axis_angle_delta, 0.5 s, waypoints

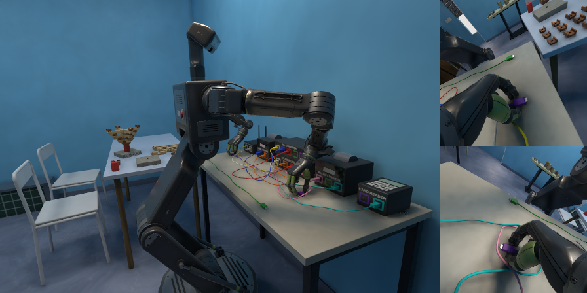R 348 -272 15, -2 -13 -99, -99 14 0, 25, tips 15 26 124, 24 67 125, 6 66 124, -10 40 66, -21 39 60. L 357 421 15, -4 14 -99, 97 24 0, 25, tips 15 -27 124, 24 -67 125, 6 -66 125, -10 -40 66, -21 -39 60. Base. Camera -275 -993 444, 35 91 -24, 93 -37 -5

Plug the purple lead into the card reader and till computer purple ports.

right position: 0.0 0.0 -0.1; rotation: -0.73 -0.67 -0.12 0.2; gripper: 1.2; thumb: 0.0 0.7 0.0; index: 0.0 -0.9 0.0; middle: 0.0 -0.7 0.1; ring: 0.0 0.0 0.0; little: 0.0 0.0 -0.1
left position: 0.0 0.0 -0.2; rotation: 0.68 -0.73 0.05 0.1; gripper: 0.8; thumb: 0.0 -1.0 0.0; index: 0.0 0.8 0.0; middle: 0.0 0.6 0.0; ring: 0.0 0.0 0.0; little: 0.0 0.0 0.0
